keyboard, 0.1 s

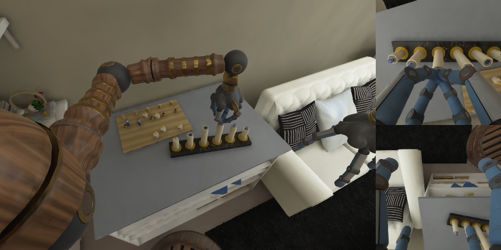R 518 526 303, 1 100 1, -93 1 38, 195, tips 0 -110 179, 109 0 179, 0 109 179, -109 0 179. L 158 589 529, 0 100 0, -57 0 -82, 8, tips 0 14 178, 15 0 178, 0 -13 178, -13 0 178. Base. Head 22 50. Camera 805, 0 77 64, 100 0 0

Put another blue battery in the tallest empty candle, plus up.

L> f5 x8 thumb 0 5 2 index 7 0 4 middle 0 -7 4 ring -7 0 4
